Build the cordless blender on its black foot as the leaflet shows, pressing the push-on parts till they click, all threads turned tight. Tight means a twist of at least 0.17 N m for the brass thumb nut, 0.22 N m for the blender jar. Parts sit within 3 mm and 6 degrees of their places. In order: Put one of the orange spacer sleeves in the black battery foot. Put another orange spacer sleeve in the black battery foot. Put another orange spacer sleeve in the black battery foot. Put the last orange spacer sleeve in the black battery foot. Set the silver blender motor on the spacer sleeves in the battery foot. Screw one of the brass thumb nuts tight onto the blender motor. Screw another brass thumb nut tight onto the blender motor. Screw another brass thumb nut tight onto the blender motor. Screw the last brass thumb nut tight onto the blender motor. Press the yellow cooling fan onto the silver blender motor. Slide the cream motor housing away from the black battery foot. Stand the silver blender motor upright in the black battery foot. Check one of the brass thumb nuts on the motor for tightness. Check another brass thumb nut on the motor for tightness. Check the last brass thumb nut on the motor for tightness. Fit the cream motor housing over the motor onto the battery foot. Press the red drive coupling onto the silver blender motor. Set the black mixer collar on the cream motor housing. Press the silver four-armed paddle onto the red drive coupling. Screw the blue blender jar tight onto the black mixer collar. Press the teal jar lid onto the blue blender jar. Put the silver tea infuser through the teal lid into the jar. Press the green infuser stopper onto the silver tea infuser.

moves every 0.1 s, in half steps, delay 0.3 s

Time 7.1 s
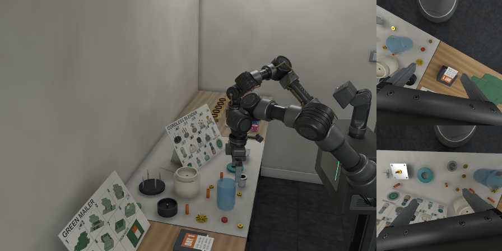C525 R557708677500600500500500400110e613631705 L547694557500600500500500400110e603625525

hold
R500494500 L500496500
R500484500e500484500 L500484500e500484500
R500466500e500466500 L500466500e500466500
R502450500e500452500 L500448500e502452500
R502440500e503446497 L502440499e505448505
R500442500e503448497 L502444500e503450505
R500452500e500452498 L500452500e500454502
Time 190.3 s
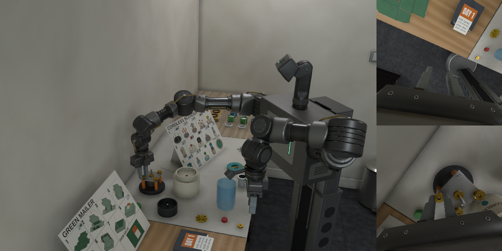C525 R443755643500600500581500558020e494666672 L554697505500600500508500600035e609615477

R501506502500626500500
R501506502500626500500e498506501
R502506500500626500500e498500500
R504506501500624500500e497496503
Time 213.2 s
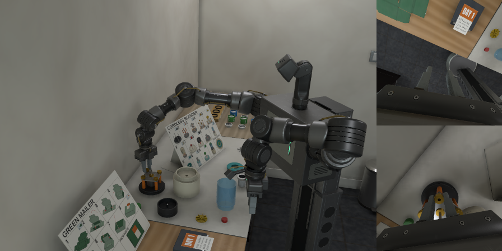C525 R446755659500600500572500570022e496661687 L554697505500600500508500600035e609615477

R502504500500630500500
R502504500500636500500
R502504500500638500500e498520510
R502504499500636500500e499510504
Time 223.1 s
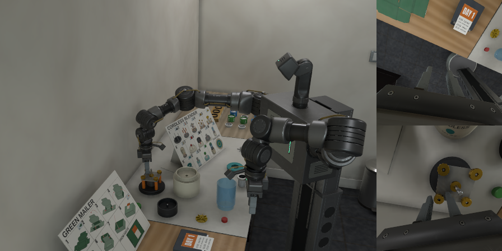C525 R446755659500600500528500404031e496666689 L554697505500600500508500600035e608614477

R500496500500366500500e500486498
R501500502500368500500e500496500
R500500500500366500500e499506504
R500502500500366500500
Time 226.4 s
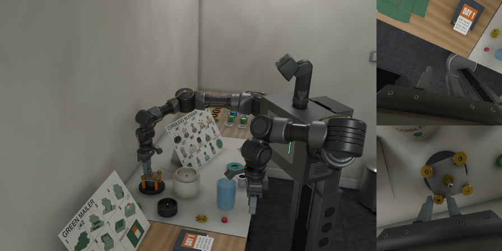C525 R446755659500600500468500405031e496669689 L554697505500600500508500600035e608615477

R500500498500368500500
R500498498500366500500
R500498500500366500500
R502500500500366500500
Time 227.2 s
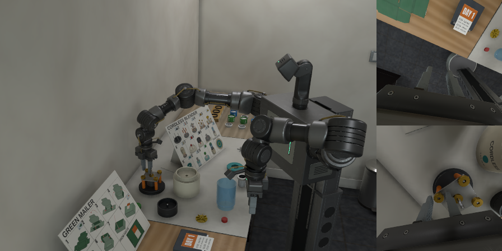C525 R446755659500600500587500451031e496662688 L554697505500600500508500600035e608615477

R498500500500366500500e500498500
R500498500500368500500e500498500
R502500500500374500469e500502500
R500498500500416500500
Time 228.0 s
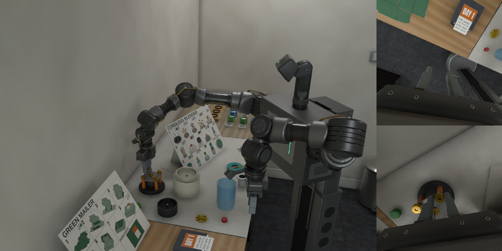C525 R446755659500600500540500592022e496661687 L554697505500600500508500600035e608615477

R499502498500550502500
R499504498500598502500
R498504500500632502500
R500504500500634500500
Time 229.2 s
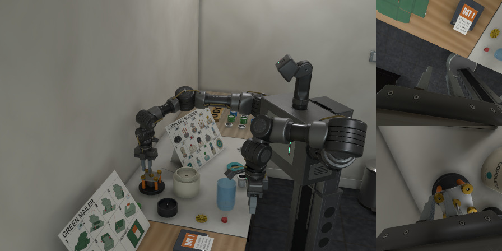C525 R446755659500600500591500459022e495666688 L554697505500600500508500600035e609615477

R502504499500634500500
R502504499500626500510
R504504499500586500500
R503504497500540500500
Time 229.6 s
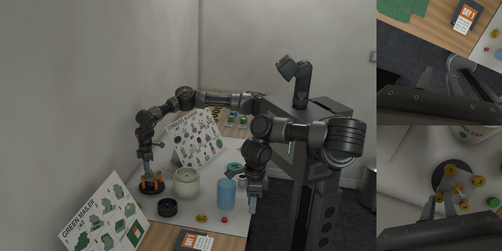C525 R446755659500600500527500404022e495666688 L554697505500600500508500600035e609615477

hold
R500498500500494500500
R501498502500450500500
R500496502500404500500e499476498
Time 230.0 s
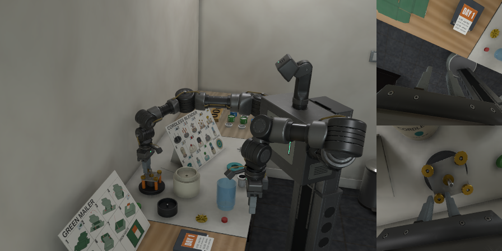C525 R446755659500600500468500405032e496669689 L554697505500600500508500600035e609615477

R500498500500376500500
R500498498500368500500
R502500499500366500500
R500498500500366500500e501472496
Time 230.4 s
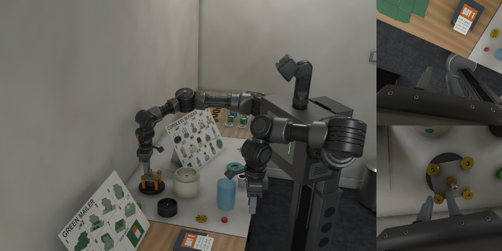C525 R446755659500600500496500400032e496668689 L554697505500600500508500600035e609615477

R500500502500366500500
R500500502500366500500e500482498
R500498500500368500500e500498502
R500500500500366500500e500502502
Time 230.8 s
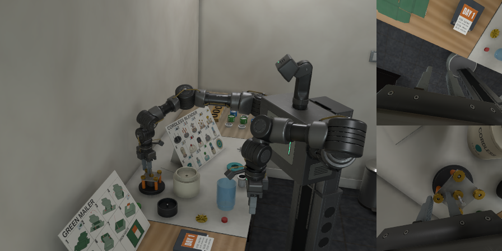C525 R446755659500600500581500442032e496662687 L554697505500600500508500600035e609616477

R500502500500366500500e500506502
R500500500500368500500
R500498500500366500500e500500500
R500498500500374500468
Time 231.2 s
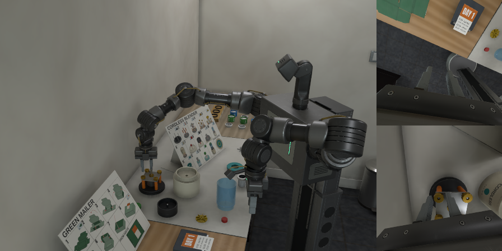C525 R446755659500600500599500514032e496661687 L554697505500600500508500600035e608615477

R500500500500416500500e501502506
hold
R500500500500492500500
R500500500
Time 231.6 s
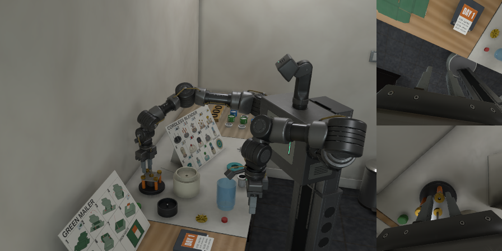C525 R446755659500600500553500585032e496661687 L554697505500600500508500600035e608615477

hold
hold
hold
hold
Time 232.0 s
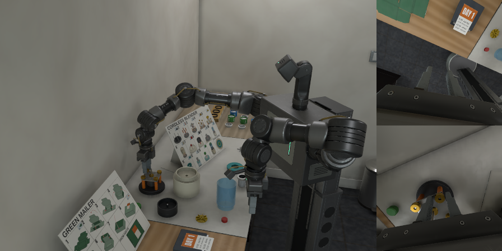C525 R446755659500600500538500593032e496661687 L554697505500600500508500600035e609615477

hold
R500500498500548500500
R500502498500598500500
R500502498500630500500
R500502498500634500500
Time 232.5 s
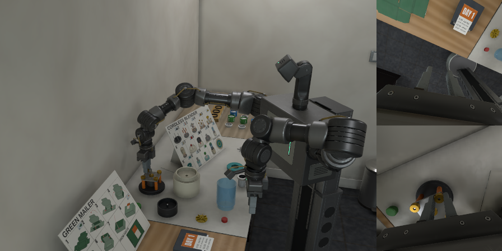C525 R446755659500600500538500592021e496661687 L554697505500600500508500600035e609615477

R500502500500634500500e499516504
R502502500500636500500e499510504
R502502500500634500500e500502502
R502502499500634500500e497502503
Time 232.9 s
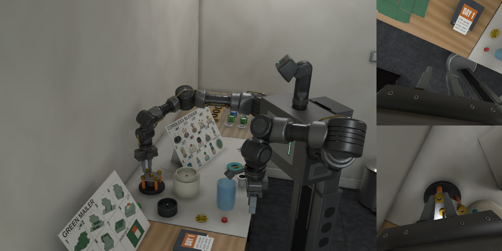C525 R446755659500600500589500545021e496666688 L554697505500600500508500600035e609615477

R502502499500634500500e498500501
R502502499500634500500e498498501
R502502499500634500500e500498500
R502502499500634500500e502504500
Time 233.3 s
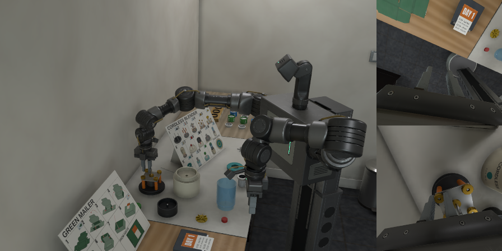C525 R446755659500600500592500460021e495666689 L554697505500600500508500600035e609615477

R502502499500634500500
R504502499500626500510
R504502499500586500500
hold
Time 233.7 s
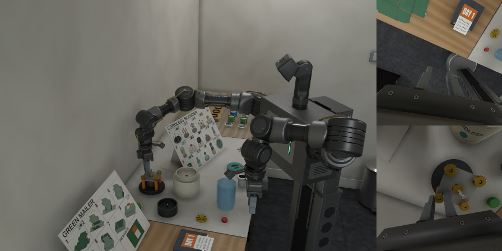C525 R446755659500600500527500404021e495666688 L554697505500600500508500600035e608615477

R500498500
R500498500500494500500
R500498500500456500500e501484496
R500498500500414500500 Le500500500
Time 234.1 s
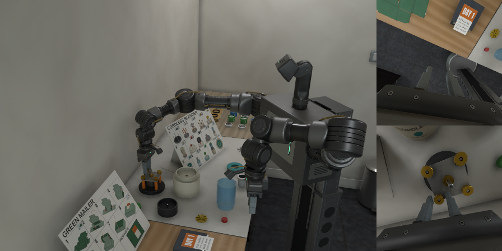C525 R446756659500600500468500405031e496669689 L554697505500600500508500600035e609615477

R500498500500384500500e499472496
R502502500500378500500
R498494500500378500500
R500498500500378500500
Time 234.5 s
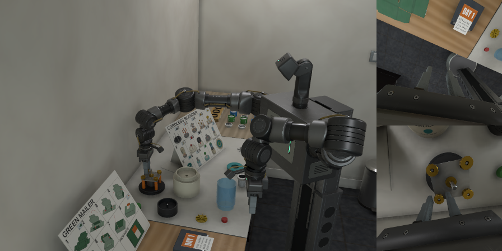C525 R446755659500600500493500400031e496667689 L554696505500600500508500600035e608614477

R500500500500378500500
R500500500500378500500
R500500500500378500500
R502500500500378500500e500494498
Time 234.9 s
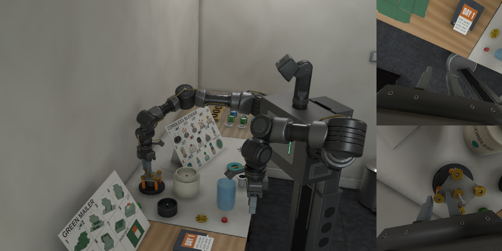C525 R446755659500600500567500425031e496663688 L554697505500600500508500600035e609615477

R500500500500378500500e500506502
R500500500500378500500
R500500500500378500500e500502500
R500500500500386500469
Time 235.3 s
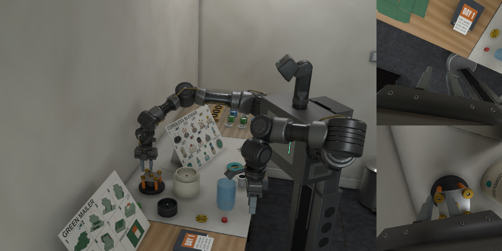C525 R446755659500600500600500497031e496660687 L554697505500600500508500600035e608615477

R500500500500422500500
R500498500
hold
hold
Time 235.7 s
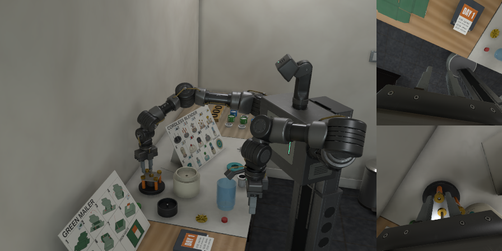C525 R446755659500600500573500569031e496661687 L554697505500600500508500600035e609615477

R500500498500500502500
hold
hold
R500500498498508500500
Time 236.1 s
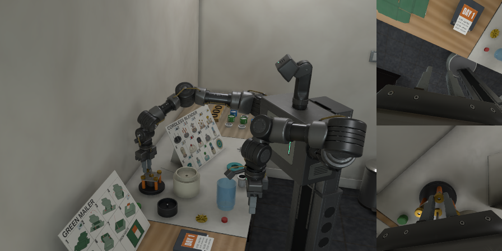C525 R446755659500600500561500579022e496660687 L554697505500600500508500600035e609615477

R500504498498542500500
R500510500500582500500
R500514500500606500500
R500514500500614502500
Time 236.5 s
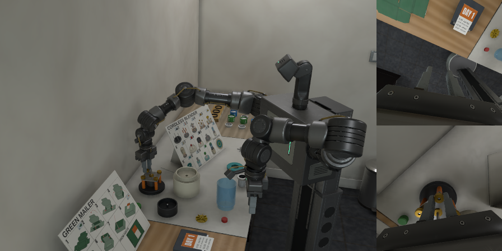C525 R446755659500600500564500577022e496660687 L554697505500600500508500600035e609615477

R502514500500616500500
R502512500498616500500
R502514500498616500500
R502514500498610500500
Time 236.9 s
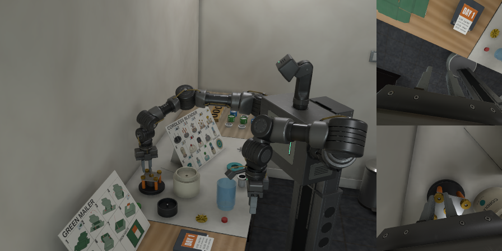C525 R446755659499600501598501520022e495664688 L555697505500600500508500600035e609615477

R502514500500590500500
R502512499500562500500
R504514499500546498500
R504514499499540498500
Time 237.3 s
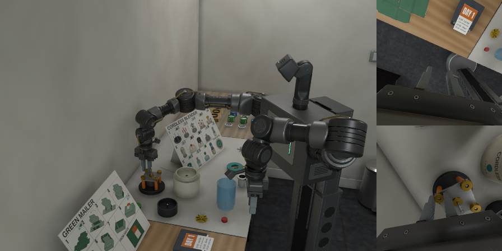C525 R446755659499600500586501450022e496669689 L555697505500600500508500600035e609615477

R504514499499540498500
R504514499499540498500
R504514499500542498500
R504514499500540498500
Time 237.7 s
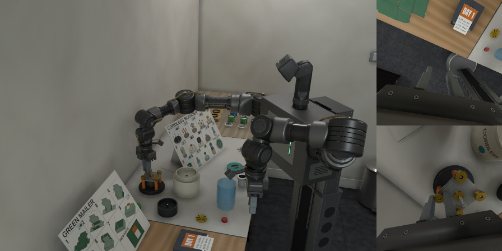C525 R446755659499600501567501426022e496671689 L555697505500600500508500600035e609615477

R498500500500488500500
hold
hold
R500500500
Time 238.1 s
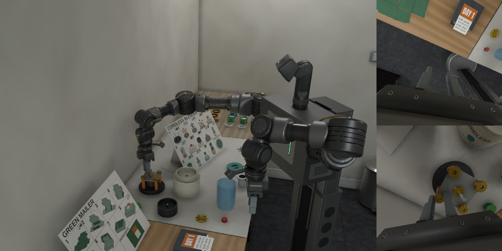C525 R446755659499600501547501412022e496672689 L555697505500600500508500600035e609615477

hold
R500500500500500500513
hold
hold
hold
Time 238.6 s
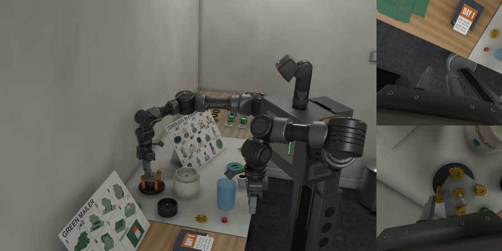C525 R446755659499600501559501419022e496672689 L554697505500600500508500600035e609615477

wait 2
R505474495500494500500e501472504
R512450482500486500500e501450504
R530440454500470500500e501428494
R551454424500458500540e501428480
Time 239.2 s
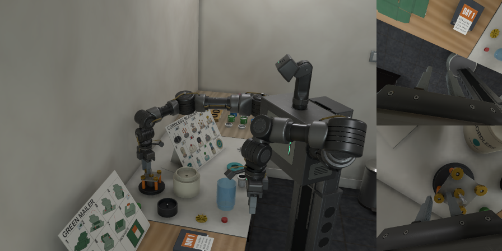C525 R446755659499600501559501419035e496672689 L554697505500600500508500600035e609615477

R567470401500448498540e500436465
R577480385499442498540e499452454
R580490381500440498540
R582490382499440498526
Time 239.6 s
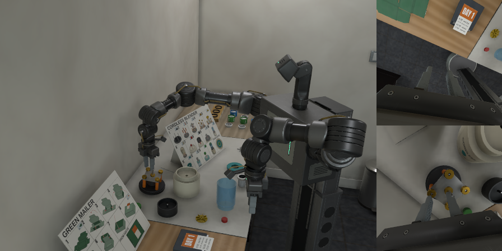C525 R452746650499600501574501433034e496660688 L554696505500600500508500600035e609615477

R587494387498442500500
R591506394498442500500
R597518402500442498500e500498430
R600528409500442498500
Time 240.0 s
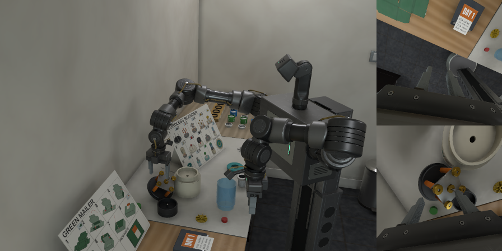C525 R467743628500600501594501466075e495653679 L554697505500600500508500600035e609615477

R604536418500442498500
R606542425498442500500
R605548428498442500500
R605550430498442500500
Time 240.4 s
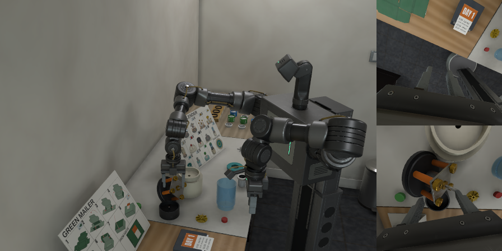C525 R485747609500600501600500505076e495653665 L554697505500600500508500600035e609615477

R593550438500448500500e516528417
R578552447500454500500
R554550464500470498500e512540449
R532544479e504544474
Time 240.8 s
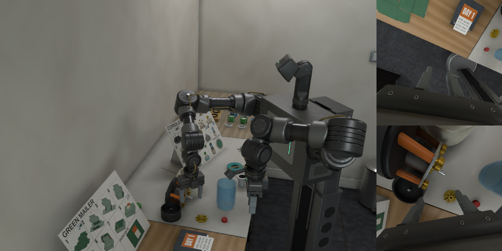C525 R505756596500600500591500542076e497658651 L554697505500600500508500600035e609615477

R512530493
R504516499
hold
hold
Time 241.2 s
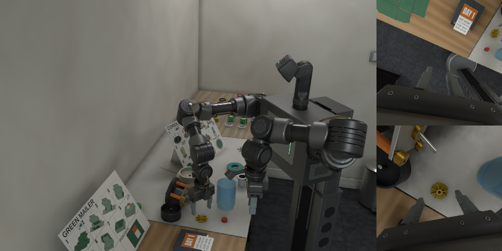C525 R515765589500600500582499557076e499666640 L554697505500600500508500600035e609615477

hold
hold
hold
R498512500500498502500
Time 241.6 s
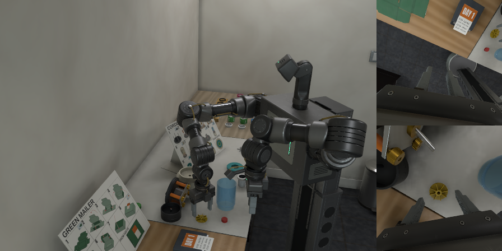C525 R516766589501600500582499557076e499668640 L554697505500600500508500600035e609615477

R499526498
R500536498
R502536499
R500530500
R500522500
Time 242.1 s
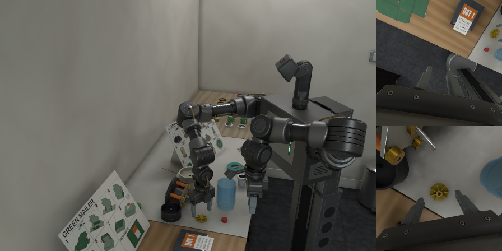C525 R515768589500600500582500558076e500669639 L554697505500600500508500600035e609615477

R500512500
hold
hold
R500500500500500500473
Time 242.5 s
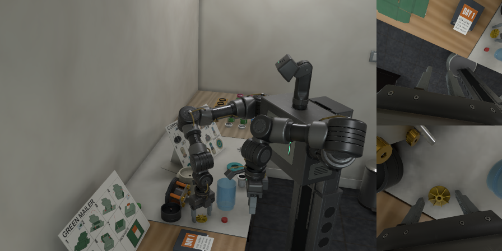C525 R515774589500600500582500558076e500674638 L554697505500600500508500600035e609615477

hold
hold
hold
hold
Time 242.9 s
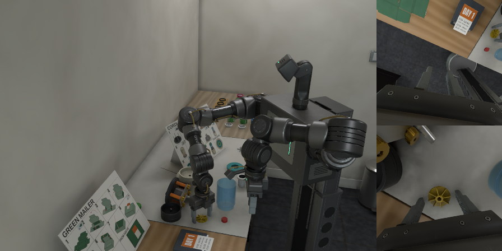C525 R515775588500600500582500558073e500674638 L554697505500600500508500600035e609615477

hold
R500500502500500500495
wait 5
R497474503500498500500
R491448510500494500500
R471426528500488500500
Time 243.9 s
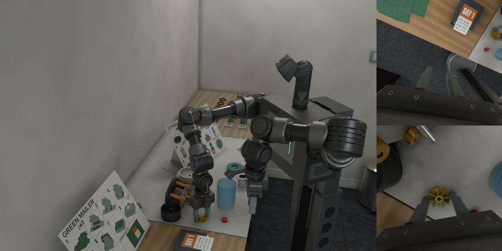C525 R515775589500600500582500558053e500674638 L554697505500600500508500600035e609615477

R452426548500482500500e484432558
R433428566500478498500
R425432575500476498500
R419434579500476500500
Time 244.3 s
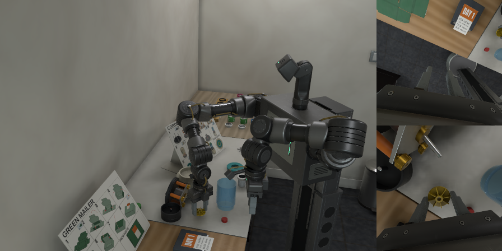C525 R512765592499600500578500562053e499668642 L554697505500600500508500600035e609615477

R419436579500476500500
R417440583500474500500
R411446588502474500500e506452579
R411456588502476500500e508460570
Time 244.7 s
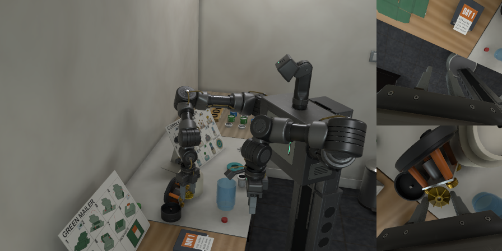C525 R498752605500600499568500574053e496656658 L554697505500600500508500600035e609615477

R411462588500476500500e509468564
R409470589500476500500e509478558
R407476589500474502500
R409484587501476502500
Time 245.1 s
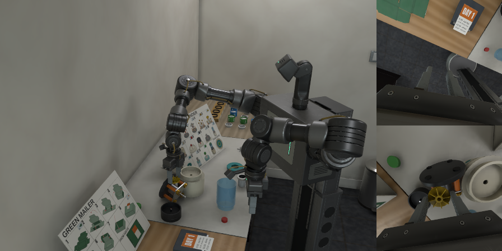C525 R481742622500600500555500584053e496647673 L554697505500600500508500600035e609615477

R412490586501476502500e501510529
R425502575500480500500e497522520
R438512561500484500500
R460522538
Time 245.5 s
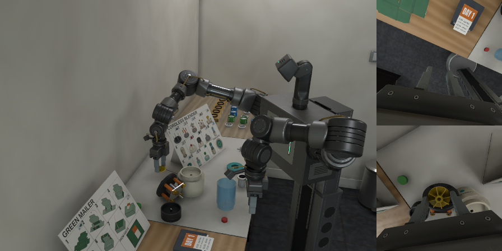C525 R463738639500600500541500591053e498644683 L554697505500600500508500600035e609615477

R479528518
R495526505e495526503
R500514502e497520505
R502506500e499512506
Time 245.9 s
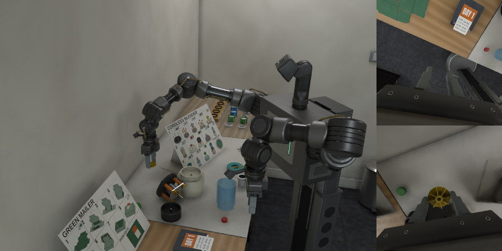C525 R453741649500600500532500595053e497648686 L554697505500600500508500600035e609615477

Re500504502
hold
hold
hold
